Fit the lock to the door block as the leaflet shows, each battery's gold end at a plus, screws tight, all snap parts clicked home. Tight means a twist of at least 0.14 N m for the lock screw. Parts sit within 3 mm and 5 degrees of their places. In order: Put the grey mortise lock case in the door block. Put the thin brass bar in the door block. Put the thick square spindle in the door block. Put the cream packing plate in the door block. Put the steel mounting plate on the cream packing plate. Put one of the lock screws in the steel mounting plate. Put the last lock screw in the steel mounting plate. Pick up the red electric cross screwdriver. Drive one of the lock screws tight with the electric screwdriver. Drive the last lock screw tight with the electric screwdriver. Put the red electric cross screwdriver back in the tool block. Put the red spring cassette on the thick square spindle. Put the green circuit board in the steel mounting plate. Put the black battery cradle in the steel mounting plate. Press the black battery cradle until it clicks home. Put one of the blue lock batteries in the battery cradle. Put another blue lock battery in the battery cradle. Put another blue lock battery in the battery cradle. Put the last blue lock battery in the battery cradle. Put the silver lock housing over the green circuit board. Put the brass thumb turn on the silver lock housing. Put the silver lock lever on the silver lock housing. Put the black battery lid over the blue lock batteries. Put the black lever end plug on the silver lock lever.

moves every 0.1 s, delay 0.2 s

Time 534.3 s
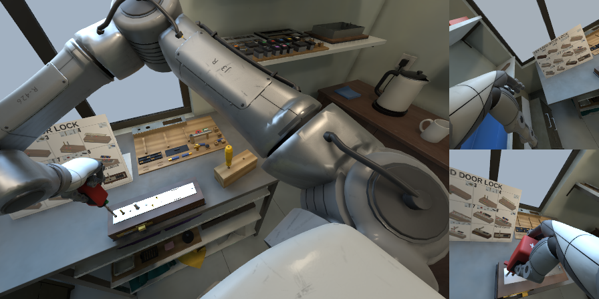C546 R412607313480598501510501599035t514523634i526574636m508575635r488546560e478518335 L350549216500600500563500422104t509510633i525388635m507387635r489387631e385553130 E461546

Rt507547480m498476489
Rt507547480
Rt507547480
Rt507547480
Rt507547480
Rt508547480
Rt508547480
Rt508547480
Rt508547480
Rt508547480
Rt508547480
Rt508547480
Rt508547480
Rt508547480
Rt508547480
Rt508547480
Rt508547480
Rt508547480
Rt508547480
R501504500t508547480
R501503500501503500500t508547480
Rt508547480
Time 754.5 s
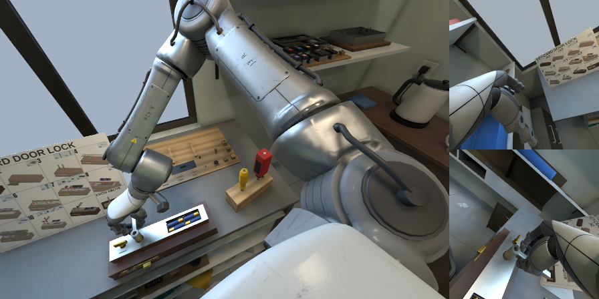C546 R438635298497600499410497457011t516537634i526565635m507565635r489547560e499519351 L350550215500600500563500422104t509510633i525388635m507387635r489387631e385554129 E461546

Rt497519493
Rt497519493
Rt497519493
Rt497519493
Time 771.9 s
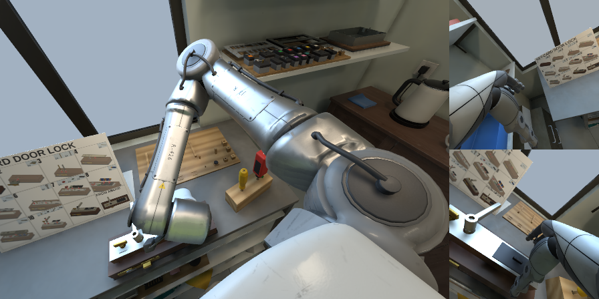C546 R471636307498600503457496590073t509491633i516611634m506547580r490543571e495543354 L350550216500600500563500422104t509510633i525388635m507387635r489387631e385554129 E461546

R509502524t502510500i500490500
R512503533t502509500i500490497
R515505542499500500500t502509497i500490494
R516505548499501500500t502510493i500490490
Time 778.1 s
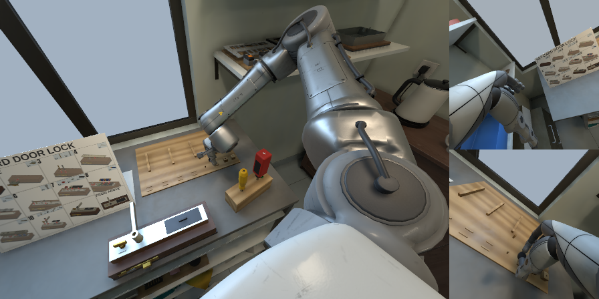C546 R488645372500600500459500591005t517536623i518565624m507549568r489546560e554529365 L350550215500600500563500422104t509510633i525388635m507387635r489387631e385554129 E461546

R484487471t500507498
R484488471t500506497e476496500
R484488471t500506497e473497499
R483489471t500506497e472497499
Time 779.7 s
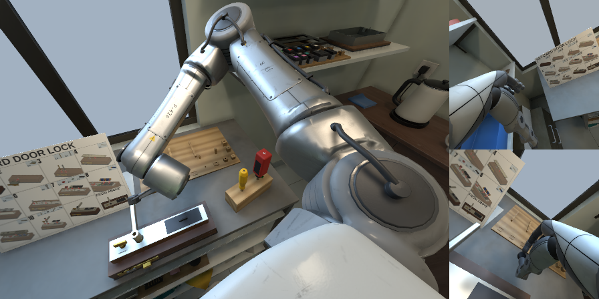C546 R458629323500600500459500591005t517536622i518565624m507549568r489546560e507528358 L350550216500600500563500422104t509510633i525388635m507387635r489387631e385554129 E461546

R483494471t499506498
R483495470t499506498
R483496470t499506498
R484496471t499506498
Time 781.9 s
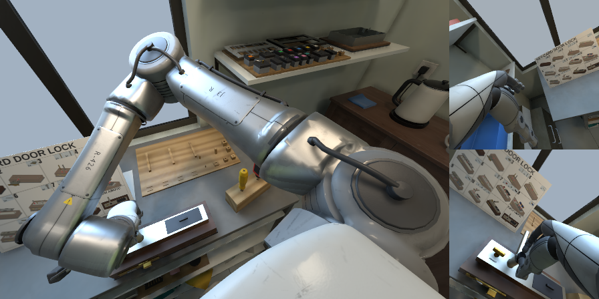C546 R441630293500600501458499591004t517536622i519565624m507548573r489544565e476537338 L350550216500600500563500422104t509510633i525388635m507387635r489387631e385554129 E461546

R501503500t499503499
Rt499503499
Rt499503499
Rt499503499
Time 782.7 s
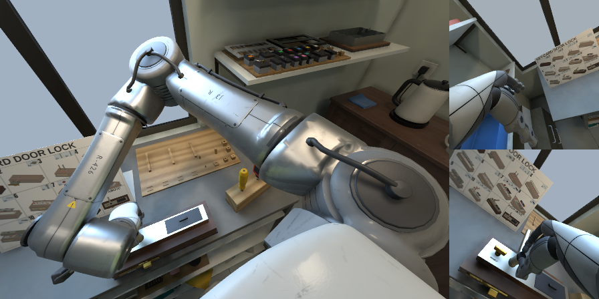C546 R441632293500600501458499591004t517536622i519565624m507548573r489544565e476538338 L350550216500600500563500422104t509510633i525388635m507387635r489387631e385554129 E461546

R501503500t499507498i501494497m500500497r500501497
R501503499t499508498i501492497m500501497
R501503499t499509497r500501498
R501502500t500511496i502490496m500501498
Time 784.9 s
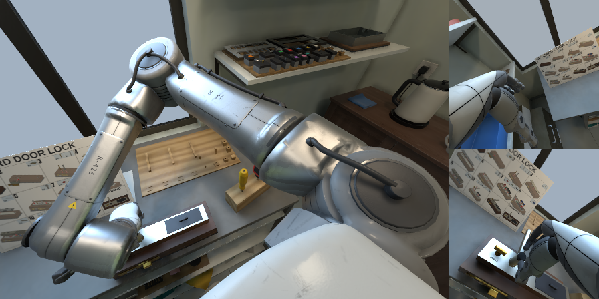C546 R440632293500600501458499591015t516529623i518573624m507547575r489545566e476538338 L350550216500600500563500422104t509510633i525388635m507387635r489387631e385554129 E461546

R502497500m500500503
R502491500m500500502
R503482498
R505472495
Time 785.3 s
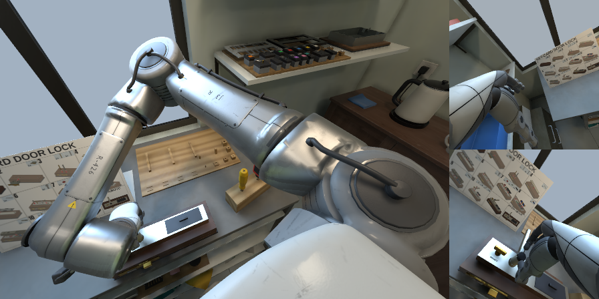C546 R441631293500600501458499591015t516529623i518573624m507547580r489544571e476537338 L350550216500600500563500422104t509510633i525388635m507387635r489387631e385554129 E461546

R508465491
R514459484
R520458477
R523460473e494462479
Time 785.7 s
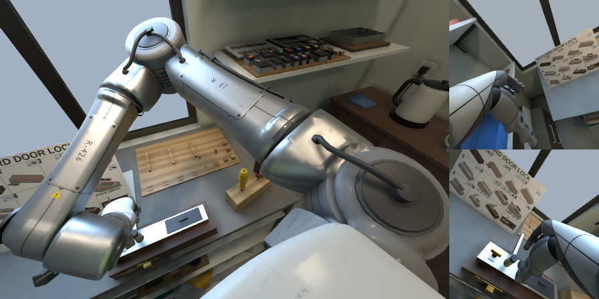C546 R444617289499600501458499591015t516529623i518573624m507547580r489544571e477527337 L350550216500600500563500422104t509510633i525388635m507387635r489387631e385554129 E461546

R522467473e492461474
R518475478
R514483484
R511490490e498487489
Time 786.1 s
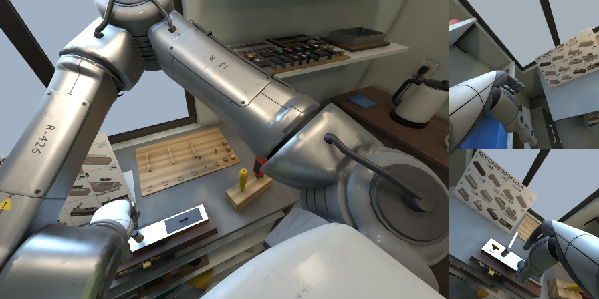C546 R452603279499600501458498591015t516529623i518573624m507547580r489544571e474513329 L350550216500600500563500422104t509510633i525388635m507387635r489387631e385554130 E461546

R507494493e498488489
R504497496
hold
hold
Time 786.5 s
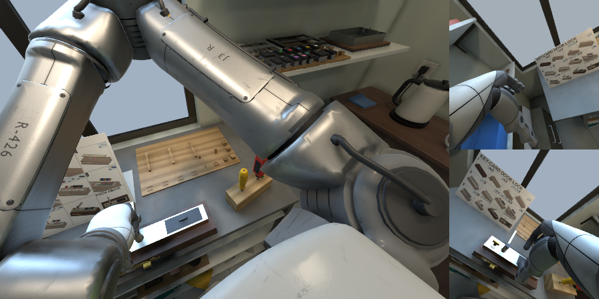C546 R455599276499600501458499591015t516529623i518573624m507547580r489544571e474509325 L350550216500600500563500422104t509510633i525388635m507387635r489387631e385553129 E461546

hold
R502499500
hold
hold
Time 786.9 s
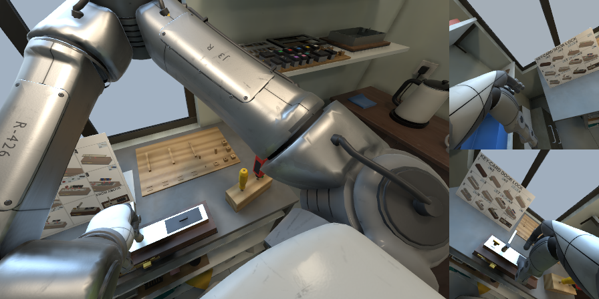C546 R455599276500600501458499591015t516529623i518573624m507547580r489544571e474509325 L350550216500600500563500422104t509510633i525388635m507387635r489387631e385553129 E461546

hold
hold
hold
hold
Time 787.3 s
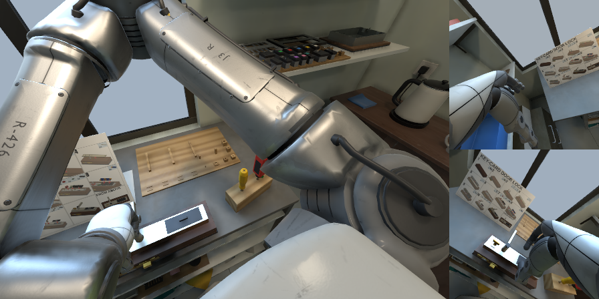C546 R455599276500600501458499591015t516529623i518573624m507547580r489544571e474509325 L350550216500600500563500422104t509510633i525388635m507387635r489387631e385553129 E461546

hold
hold
hold
hold
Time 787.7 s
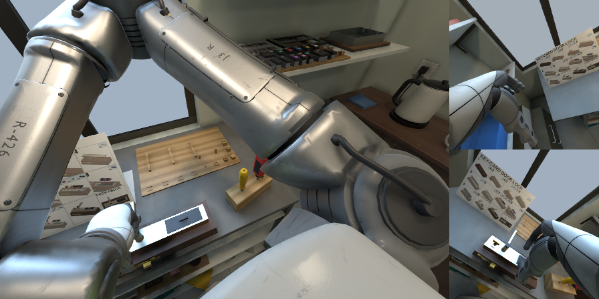C546 R455599276500600501458499591015t516529623i518573624m507547580r489544571e474509325 L350550216500600500563500422104t509510633i525388635m507387635r489387631e385553129 E461546

done
